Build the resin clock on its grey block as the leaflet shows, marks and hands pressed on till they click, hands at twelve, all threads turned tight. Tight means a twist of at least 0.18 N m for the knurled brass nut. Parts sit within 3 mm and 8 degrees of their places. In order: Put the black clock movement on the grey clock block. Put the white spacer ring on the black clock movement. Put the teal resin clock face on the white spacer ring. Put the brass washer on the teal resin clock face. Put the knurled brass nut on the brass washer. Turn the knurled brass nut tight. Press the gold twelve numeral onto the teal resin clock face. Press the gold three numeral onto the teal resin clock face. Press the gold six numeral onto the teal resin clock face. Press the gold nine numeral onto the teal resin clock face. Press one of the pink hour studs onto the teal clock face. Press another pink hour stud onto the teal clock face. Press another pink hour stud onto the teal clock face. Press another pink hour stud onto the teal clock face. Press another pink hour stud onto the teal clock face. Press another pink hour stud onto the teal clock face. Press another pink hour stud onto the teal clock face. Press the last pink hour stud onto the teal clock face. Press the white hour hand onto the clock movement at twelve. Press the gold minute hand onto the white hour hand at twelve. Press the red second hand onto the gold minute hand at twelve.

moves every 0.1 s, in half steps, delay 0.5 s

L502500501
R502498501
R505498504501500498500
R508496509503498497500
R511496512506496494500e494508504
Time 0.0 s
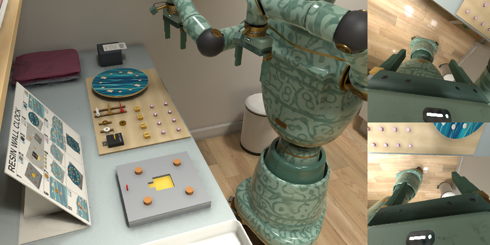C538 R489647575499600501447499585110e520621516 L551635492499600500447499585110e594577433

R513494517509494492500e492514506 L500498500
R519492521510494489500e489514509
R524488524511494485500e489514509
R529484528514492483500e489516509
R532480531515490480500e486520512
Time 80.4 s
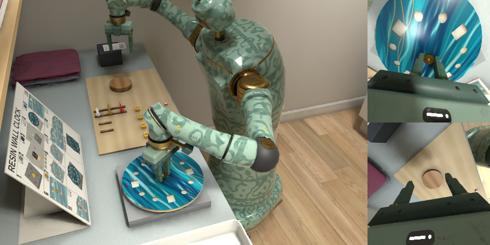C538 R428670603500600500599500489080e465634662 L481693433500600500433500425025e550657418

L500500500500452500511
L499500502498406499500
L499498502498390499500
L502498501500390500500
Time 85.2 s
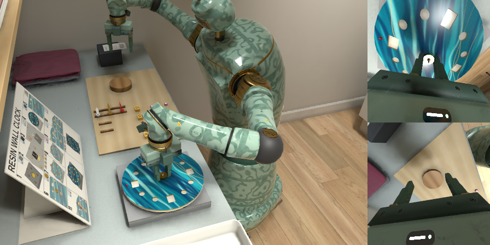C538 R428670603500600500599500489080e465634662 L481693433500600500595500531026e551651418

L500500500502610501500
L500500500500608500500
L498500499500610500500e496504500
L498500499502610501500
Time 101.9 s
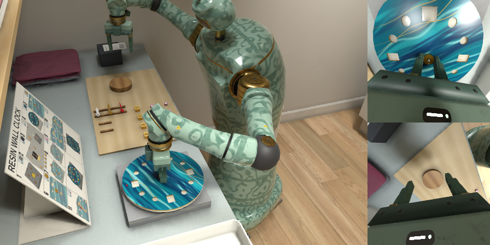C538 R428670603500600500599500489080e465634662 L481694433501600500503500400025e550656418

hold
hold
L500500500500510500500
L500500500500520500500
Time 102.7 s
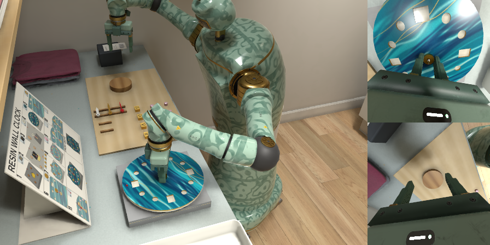C538 R428670603500600500599500489080e465634662 L481694433501600500491500400025e550656418

hold
L500500500500510500500
L500500500500516500500
L500500500500512500500
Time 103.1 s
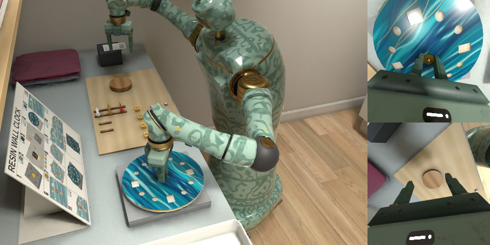C538 R428670603500600500599500489080e465634662 L481694433501600499478500402025e549657418

hold
hold
L500500500502510501500
L500500500502516501500
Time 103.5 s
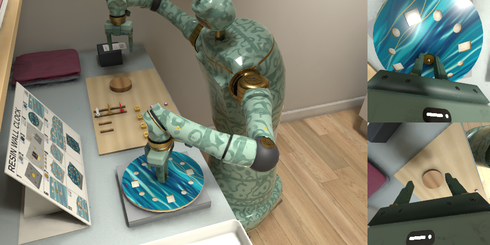C538 R428670603500600500599500489080e465634662 L481694433501600499472500404025e549657418

L500500500500512500500
L500500500500506500500
hold
hold
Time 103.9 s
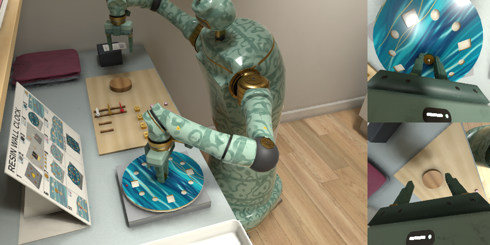C538 R428670603500600500599500489080e465634662 L481694433501600499470500405025e549657418

L500500500500508500500
L500500500500516500500
L500500500500514500500
hold
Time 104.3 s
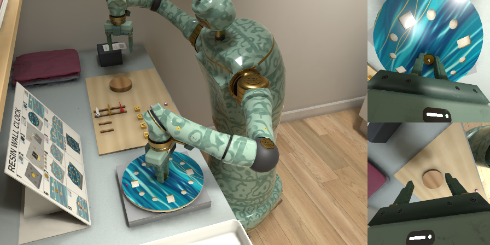C538 R428670603500600500599500489080e465634662 L481694433500600499463500407025e550657418

hold
L500500500502508501500
L500500500502516501500
L500500500500512500500
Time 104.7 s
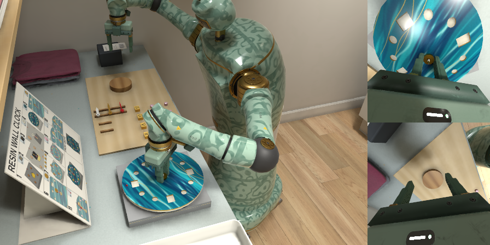C538 R428670603500600500599500489080e465634662 L481694433500600499456499410025e549658418

hold
L500500500500502500500
hold
hold
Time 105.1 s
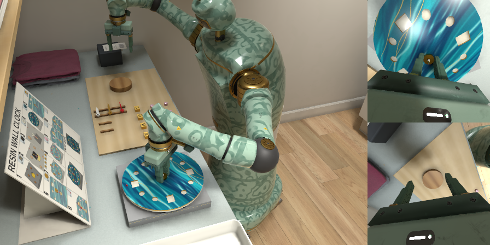C538 R428670603500600500599500489080e465634662 L481694433500600499450500413025e550658418

L500500500500508500500
L500500500500516500500
L500500500500512500500
hold
hold
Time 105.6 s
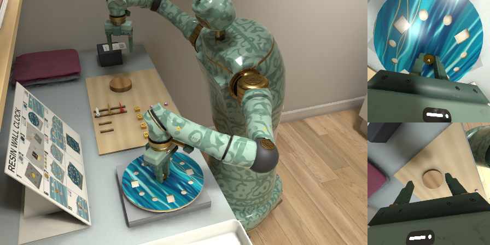C538 R428670603500600500599500489080e465634662 L481694433500600499449499414025e549658418

L500500500500510500500
L500500500500518500500
hold
L500500500501504498500
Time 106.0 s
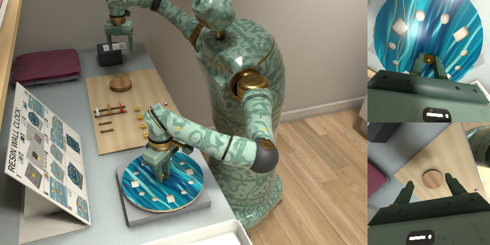C538 R428670603500600500599500489080e465634662 L481694433500600499443499418025e549658418

hold
hold
L500500500500510500500
L500500500502518501500
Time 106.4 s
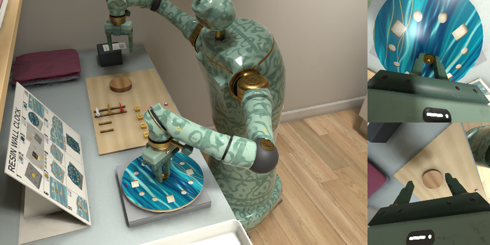C538 R428670603500600500599500489080e465634662 L481694433500600499437499422025e549658418

hold
L500500500500504500500
hold
hold
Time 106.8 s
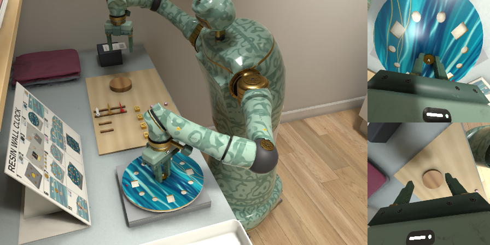C538 R428670603500600500599500489080e465634662 L481694433500600499434499425025e549659418

L500500500500456500511
L500500500500412500500
L502500501498396499500
L503500499498398499500
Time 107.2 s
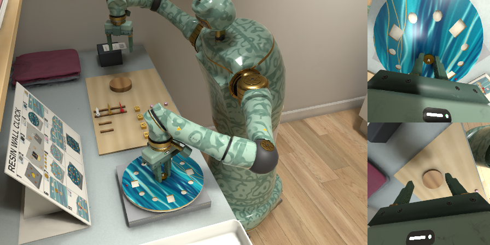C538 R428670603500600500599500489080e465634662 L481694433500600499430499429025e549659418

L503500499500398500500
L500500500500396500500
L500500500498396499500
L500500500498406499500
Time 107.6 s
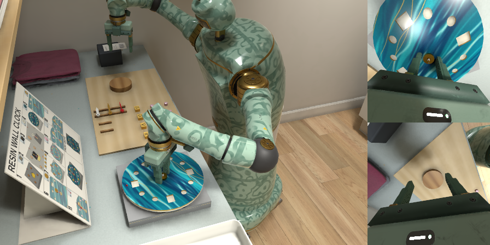C538 R428671604500600500599500489080e465634662 L481694433501600499475499403036e549657418

L500500500497440501500
hold
L502500501500498500500
hold
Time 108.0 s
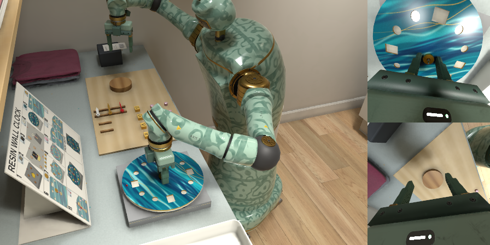C538 R428671603500600500599500489080e465634662 L481694433501600501542500409036e550656418

L502500501500500500464
hold
hold
hold
